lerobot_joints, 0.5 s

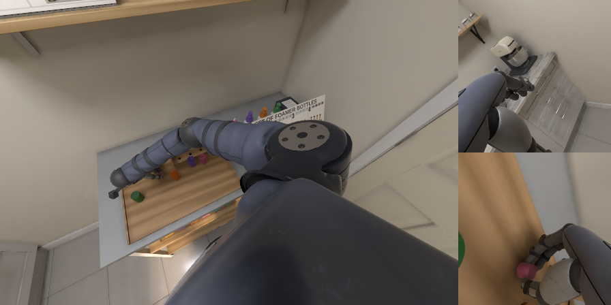R joints 64 9 -101 60 39 -86 74, 571 -135 32, -30 -43 -85, 93 -34 -16, 18, tips 16 31 124, 23 63 125, 6 64 125, -10 43 56, -22 41 51. L joints 47 110 -47 141 43 -56 79, 429 421 390, 32 11 -94, -88 -32 -34, 96, tips 15 12 123, 21 -106 124, 4 -106 125, -13 -107 122, -28 -104 102. Torso joints 858. Base. Head -54 55. Camera 93 -57 709, 34 -46 -82, -81 -59 0
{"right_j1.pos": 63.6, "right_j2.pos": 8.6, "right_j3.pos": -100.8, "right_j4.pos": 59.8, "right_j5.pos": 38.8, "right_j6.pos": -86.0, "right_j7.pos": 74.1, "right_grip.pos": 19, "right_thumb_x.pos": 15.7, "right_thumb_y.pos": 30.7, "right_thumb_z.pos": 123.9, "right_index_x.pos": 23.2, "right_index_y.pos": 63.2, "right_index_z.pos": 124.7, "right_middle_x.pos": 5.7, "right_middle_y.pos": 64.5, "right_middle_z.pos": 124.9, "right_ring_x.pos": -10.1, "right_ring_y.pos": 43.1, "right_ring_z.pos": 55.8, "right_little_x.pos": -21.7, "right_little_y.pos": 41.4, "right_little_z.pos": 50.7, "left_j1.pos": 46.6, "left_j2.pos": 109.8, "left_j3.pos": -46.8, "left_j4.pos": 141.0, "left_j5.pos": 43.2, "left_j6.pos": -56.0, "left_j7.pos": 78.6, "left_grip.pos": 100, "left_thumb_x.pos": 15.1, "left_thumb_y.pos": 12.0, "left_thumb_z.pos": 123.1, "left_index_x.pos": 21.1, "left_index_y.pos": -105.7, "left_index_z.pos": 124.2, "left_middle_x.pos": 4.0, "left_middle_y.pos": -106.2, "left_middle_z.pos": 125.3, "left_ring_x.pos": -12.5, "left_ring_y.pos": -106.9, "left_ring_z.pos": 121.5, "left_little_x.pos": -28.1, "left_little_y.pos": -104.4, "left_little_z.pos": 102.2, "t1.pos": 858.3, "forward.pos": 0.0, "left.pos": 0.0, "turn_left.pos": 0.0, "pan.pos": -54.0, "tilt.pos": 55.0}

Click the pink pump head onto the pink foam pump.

{"right_j1.pos": 62.9, "right_j2.pos": 6.6, "right_j3.pos": -100.5, "right_j4.pos": 56.6, "right_j5.pos": 38.9, "right_j6.pos": -85.7, "right_j7.pos": 74.0, "right_grip.pos": 3, "right_thumb_x.pos": 15.4, "right_thumb_y.pos": 40.6, "right_thumb_z.pos": 120.9, "right_index_x.pos": 22.7, "right_index_y.pos": 59.9, "right_index_z.pos": 123.8, "right_middle_x.pos": 5.6, "right_middle_y.pos": 58.7, "right_middle_z.pos": 122.8, "right_ring_x.pos": -10.3, "right_ring_y.pos": 43.6, "right_ring_z.pos": 55.6, "right_little_x.pos": -21.3, "right_little_y.pos": 41.4, "right_little_z.pos": 50.7, "left_j1.pos": 46.6, "left_j2.pos": 109.7, "left_j3.pos": -46.9, "left_j4.pos": 140.8, "left_j5.pos": 43.2, "left_j6.pos": -55.9, "left_j7.pos": 78.5, "left_grip.pos": 100, "left_thumb_x.pos": 15.1, "left_thumb_y.pos": 12.0, "left_thumb_z.pos": 123.1, "left_index_x.pos": 21.1, "left_index_y.pos": -105.6, "left_index_z.pos": 124.2, "left_middle_x.pos": 4.0, "left_middle_y.pos": -106.2, "left_middle_z.pos": 125.3, "left_ring_x.pos": -12.6, "left_ring_y.pos": -106.9, "left_ring_z.pos": 121.5, "left_little_x.pos": -28.2, "left_little_y.pos": -104.4, "left_little_z.pos": 102.2, "t1.pos": 858.3, "forward.pos": 0.0, "left.pos": -0.1, "turn_left.pos": 0.0, "pan.pos": -53.9, "tilt.pos": 55.0}
